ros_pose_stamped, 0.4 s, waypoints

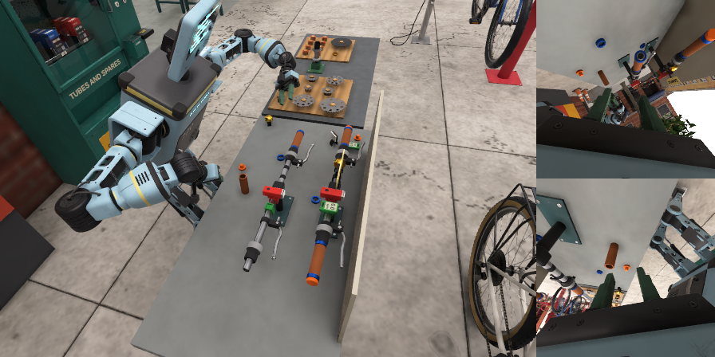R 330 -263 183, 3 57 -82, -92 -30 -24, 39. L 453 253 214, 21 -89 -41, 74 -13 66, 49. Base. Camera 804 -928 987, -26 65 -72, 95 31 -6
right_pose: {position: {x: 0.3302, y: -0.2630, z: 0.1829}, orientation: {x: -0.791, y: 0.535, z: 0.152, w: 0.257}}
right_gripper: {position: 0.0389}
left_pose: {position: {x: 0.4529, y: 0.2531, z: 0.2142}, orientation: {x: 0.739, y: 0.402, z: -0.142, w: 0.522}}
left_gripper: {position: 0.0486}
base: {forward: 0.0000, left: 0.0000, turn_left: 0.000}

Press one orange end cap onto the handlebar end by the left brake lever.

right_pose: {position: {x: 0.3224, y: -0.1488, z: 0.1447}, orientation: {x: -0.855, y: 0.480, z: 0.098, w: 0.174}}
left_pose: {position: {x: 0.4344, y: 0.2821, z: 0.2316}, orientation: {x: 0.750, y: 0.406, z: -0.133, w: 0.505}}
base: {forward: 0.0000, left: -0.0001, turn_left: 0.000}
